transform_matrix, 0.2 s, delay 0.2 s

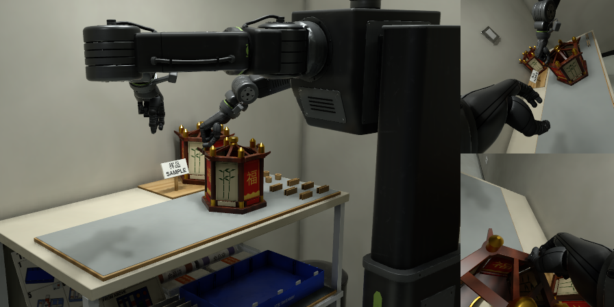R 584 26 176, 1 1 -100, 71 71 1, 0, tips 29 55 86, 17 35 53, 5 34 53, -8 32 50, -19 32 46. L 450 275 285, 0 0 -100, -76 65 0, 34, tips 13 -16 104, 20 -63 106, 5 -63 105, -8 -34 56, -18 -33 50. Base. Camera -704 883 507, 79 -57 -22, -58 -81 0
right matrix: -0.707 0.707 0.011 0.584 0.707 0.707 0.008 0.026 -0.002 0.014 -1.000 0.176; gripper: 0.000; thumb: 0.029 0.055 0.086; index: 0.017 0.035 0.053; middle: 0.005 0.034 0.053; ring: -0.008 0.032 0.050; little: -0.019 0.032 0.046
left matrix: -0.653 -0.758 -0.001 0.450 -0.758 0.653 -0.004 0.275 0.004 -0.002 -1.000 0.285; gripper: 0.034; thumb: 0.013 -0.016 0.104; index: 0.020 -0.063 0.106; middle: 0.005 -0.063 0.105; ring: -0.008 -0.034 0.056; little: -0.018 -0.033 0.050
base: 0.000 0.000 0.000

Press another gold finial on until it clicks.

right matrix: -0.707 0.707 -0.001 0.584 0.707 0.707 -0.001 0.026 0.000 -0.002 -1.000 0.194; thumb: 0.029 0.055 0.085; index: 0.018 0.035 0.054; middle: 0.004 0.034 0.054; ring: -0.009 0.032 0.050; little: -0.018 0.031 0.046
left matrix: -0.653 -0.758 -0.002 0.452 -0.758 0.653 -0.004 0.275 0.004 -0.001 -1.000 0.285; gripper: 0.033; index: 0.019 -0.062 0.106; middle: 0.005 -0.063 0.106; little: -0.017 -0.033 0.050
